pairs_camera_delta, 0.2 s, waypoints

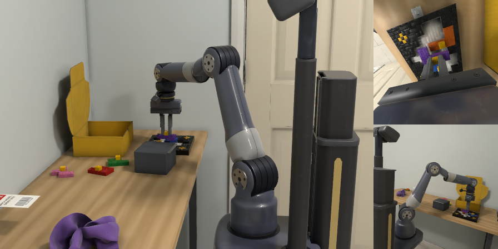R -77 26 1950, 1 97 25, -99 -3 12, 15. Base. Camera 585, -1 -97 -26

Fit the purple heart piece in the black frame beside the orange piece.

position x=+1 y=+4 z=+0 rotation rx=+0.5 ry=-0.3 rz=-0.6 grip=-15 | base forward=+0 left=+0 turn_left=+0.0
